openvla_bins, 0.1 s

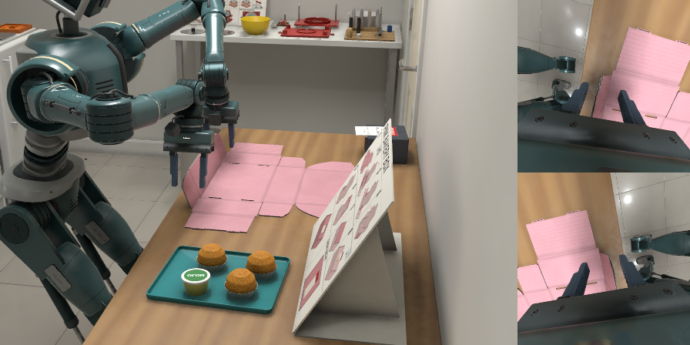R -165 22 1688, -3 98 18, -99 -6 14, 55. L -108 -85 2004, 4 83 56, 99 6 -15, 55. Base. Camera 723, 0 -93 -38

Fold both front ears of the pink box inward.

128 132 130 128 128 128 128 128 127 130 128 128 128 128 128 128 128
